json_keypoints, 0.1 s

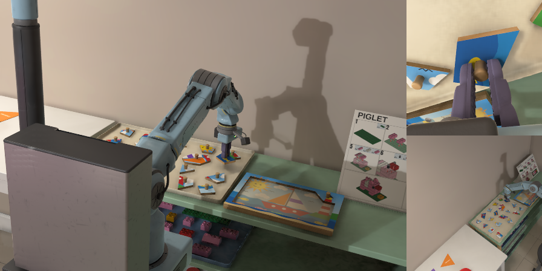R 736 1 60, 0 0 -100, 97 -23 0, 13. Base. Camera -909 -512 859, 86 32 -39, 37 -93 7
{"arm": {"points": [736.6, 0.9, 179.6, 720.2, 4.9, 59.7, 752.5, -2.6, 59.6]}, "base": [0.0, 0.0, 0.000]}

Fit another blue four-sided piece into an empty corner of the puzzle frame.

{"arm": {"points": [728.0, -16.7, 194.6, 711.9, -13.3, 74.8, 740.7, -19.2, 74.4]}, "base": [0.0, -0.2, 0.000]}
